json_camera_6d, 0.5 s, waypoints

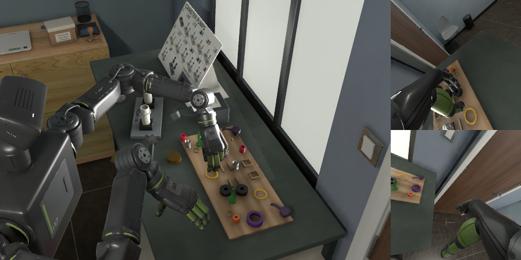R -34 216 1132, 0 76 65, 99 10 -11, 96, tips 15 -12 123, 21 106 124, 4 106 125, -13 107 122, -28 104 102. L 46 112 1509, 0 75 67, -35 -62 70, 33, tips 15 -23 124, 24 -71 125, 6 -71 125, -10 -40 66, -22 -39 59. Base. Camera 1183, 0 -76 -65
{"right": {"position": [-0.034, 0.216, 1.132], "rotation": [0.146, -0.644, 0.751, 0.989, 0.097, -0.110], "gripper": 0.096, "thumb": [0.015, -0.012, 0.123], "index": [0.021, 0.106, 0.124], "middle": [0.004, 0.106, 0.125], "ring": [-0.013, 0.107, 0.122], "little": [-0.028, 0.104, 0.102]}, "left": {"position": [0.046, 0.112, 1.509], "rotation": [-0.935, 0.236, -0.263, -0.354, -0.623, 0.698], "gripper": 0.033, "thumb": [0.015, -0.023, 0.124], "index": [0.024, -0.071, 0.125], "middle": [0.006, -0.071, 0.125], "ring": [-0.010, -0.040, 0.066], "little": [-0.022, -0.039, 0.059]}, "base": [0.000, 0.000, 0.000]}

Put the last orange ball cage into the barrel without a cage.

{"right": {"position": [-0.034, 0.217, 1.132], "rotation": [0.146, -0.645, 0.750, 0.989, 0.097, -0.110], "gripper": 0.096, "thumb": [0.015, -0.012, 0.123], "index": [0.021, 0.106, 0.124], "middle": [0.004, 0.106, 0.125], "ring": [-0.013, 0.107, 0.122], "little": [-0.028, 0.104, 0.102]}, "left": {"position": [0.131, 0.253, 1.422], "rotation": [-1.000, -0.021, 0.016, 0.026, -0.657, 0.754], "gripper": 0.033, "thumb": [0.015, -0.023, 0.124], "index": [0.024, -0.071, 0.125], "middle": [0.006, -0.071, 0.125], "ring": [-0.010, -0.040, 0.065], "little": [-0.022, -0.039, 0.059]}, "base": [0.000, 0.000, 0.000]}
